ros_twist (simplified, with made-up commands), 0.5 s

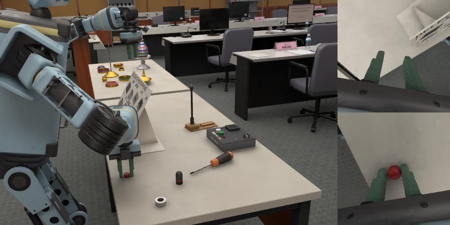R 271 -219 13, 0 0 -100, 100 -4 0, 27. L 422 402 331, 1 0 -100, -76 -65 -1, 34. Base. Camera 161 -1291 608, 24 91 -33, 96 -26 -4

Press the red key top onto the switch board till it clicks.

right_twist: {linear: {x: 0.006, y: -0.002, z: 0.018}, angular: {x: 0.00, y: 0.00, z: -0.02}}
right_gripper: {position: 0.001}
left_twist: {linear: {x: 0.000, y: 0.000, z: 0.000}, angular: {x: 0.00, y: 0.00, z: 0.00}}
left_gripper: {position: 0.034}
cmd_vel: {linear: {x: 0.000, y: 0.000}, angular: {z: 0.000}}
